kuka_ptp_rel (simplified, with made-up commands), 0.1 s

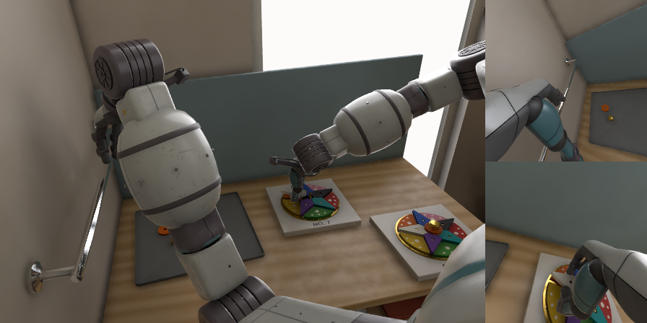R joints 88 63 -109 111 35 -78 125, 632 -407 55, 12 4 -99, 53 -85 3, 15, tips 24 32 133, 26 81 135, 9 54 87. L joints 54 -10 -6 106 -10 -115 3, 723 70 361, 0 0 -100, -100 0 0, 119, tips 21 14 152, 30 -130 154, 6 -130 154. Torso joints 561. Base. Camera 104 377 723, 60 -63 -50, -74 -67 -5

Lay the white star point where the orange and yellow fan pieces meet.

R: PTP_REL {A1 -0.24, A2 -0.17, A3 -0.02, A4 -0.12, A5 -0.17, A6 0.05, A7 0.22}
R: GRIP(13.3)
